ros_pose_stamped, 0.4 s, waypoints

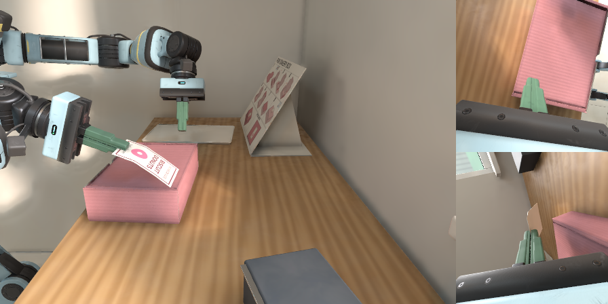R 536 -171 170, 93 -5 -36, -35 4 -93, 0. L 615 90 133, -1 -45 -90, -100 3 0, 0. Base. Camera 714 -726 368, 2 94 -35, 100 -2 0
right_pose: {position: {x: 0.5356, y: -0.1710, z: 0.1703}, orientation: {x: -0.561, y: 0.603, z: -0.408, w: 0.394}}
right_gripper: {position: 0.0001}
left_pose: {position: {x: 0.6148, y: 0.0899, z: 0.1330}, orientation: {x: 0.676, y: -0.700, z: 0.160, w: 0.164}}
left_gripper: {position: 0.0000}
base: {forward: 0.0000, left: 0.0000, turn_left: 0.000}

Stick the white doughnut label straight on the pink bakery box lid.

right_pose: {position: {x: 0.5136, y: -0.0117, z: 0.1500}, orientation: {x: -0.536, y: 0.577, z: -0.446, w: 0.425}}
right_gripper: {position: 0.0003}
left_pose: {position: {x: 0.6148, y: 0.0898, z: 0.1323}, orientation: {x: 0.676, y: -0.700, z: 0.160, w: 0.164}}
